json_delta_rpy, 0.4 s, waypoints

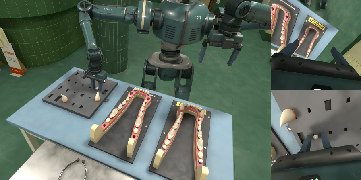R 302 -440 14, 0 0 -100, -30 -95 0, 33. L 416 100 320, 0 0 -100, 0 100 0, 110. Base. Camera 1074 -199 677, -76 -2 -64, -8 99 6

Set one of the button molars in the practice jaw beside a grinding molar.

{"right": {"grip": 0.02}, "left": {"position": {"x": 0.2, "y": 0.1, "z": 0.0}}, "base": {"forward": -0.1, "left": 0.0, "turn_left": 0.0}}
